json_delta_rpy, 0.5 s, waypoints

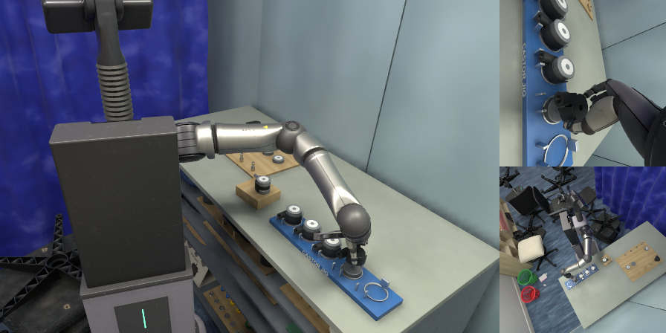R -216 -554 87, -13 -19 -97, 82 -57 0, 32, tips 14 9 104, 13 68 105, 5 37 53, -8 36 47. Base. Camera -817 -55 763, 82 -26 -51, -28 -96 4

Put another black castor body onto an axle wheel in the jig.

{"arm": {"position": {"x": -2.2, "y": 1.1, "z": -29.8}, "grip": 0.21, "thumb": {"thumb_x": 0.2, "thumb_y": 22.2, "thumb_z": -3.8}, "index": {"index_x": 2.0, "index_y": -22.1, "index_z": -4.0}, "middle": {"middle_x": 0.0, "middle_y": 0.0, "middle_z": -0.1}, "ring": {"ring_x": 0.0, "ring_y": -0.9, "ring_z": -0.1}}, "base": {"forward": 0.0, "left": 0.2, "turn_left": 0.0}}
